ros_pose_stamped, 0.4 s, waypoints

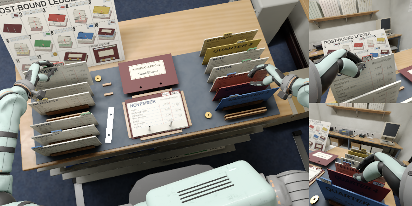R 394 -334 175, 14 61 -78, 99 -9 11, 13, tips 13 26 105, 17 53 105, 3 52 105. L 553 322 192, 22 -61 -76, -97 -8 -21, 0, tips 16 -45 97, 18 -55 106, 4 -53 105. Base. Camera 57 90 1132, 32 -8 -95, -21 -98 1
right_pose: {position: {x: 0.3945, y: -0.3344, z: 0.1746}, orientation: {x: -0.685, y: -0.649, z: -0.277, w: 0.182}}
right_gripper: {position: 0.0134}
right_thumb: {thumb_x: 0.0127, thumb_y: 0.0265, thumb_z: 0.1048}
right_index: {index_x: 0.0173, index_y: 0.0526, index_z: 0.1050}
right_middle: {middle_x: 0.0034, middle_y: 0.0524, middle_z: 0.1048}
left_pose: {position: {x: 0.5526, y: 0.3219, z: 0.1923}, orientation: {x: 0.667, y: -0.661, z: 0.311, w: 0.149}}
left_gripper: {position: 0.0000}
left_thumb: {thumb_x: 0.0163, thumb_y: -0.0451, thumb_z: 0.0969}
left_index: {index_x: 0.0178, index_y: -0.0550, index_z: 0.1058}
left_middle: {middle_x: 0.0037, middle_y: -0.0526, middle_z: 0.1051}
base: {forward: 0.0000, left: 0.0000, turn_left: 0.000}

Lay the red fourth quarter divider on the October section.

right_pose: {position: {x: 0.3953, y: -0.3348, z: 0.1739}, orientation: {x: -0.685, y: -0.649, z: -0.277, w: 0.182}}
right_gripper: {position: 0.0133}
right_middle: {middle_x: 0.0034, middle_y: 0.0521, middle_z: 0.1057}
left_pose: {position: {x: 0.5644, y: 0.2678, z: 0.2672}, orientation: {x: 0.693, y: -0.644, z: 0.248, w: 0.208}}
left_thumb: {thumb_x: 0.0180, thumb_y: -0.0567, thumb_z: 0.0891}
left_index: {index_x: 0.0178, index_y: -0.0480, index_z: 0.1038}
left_middle: {middle_x: 0.0032, middle_y: -0.0516, middle_z: 0.1052}
base: {forward: 0.0000, left: 0.0002, turn_left: 0.000}
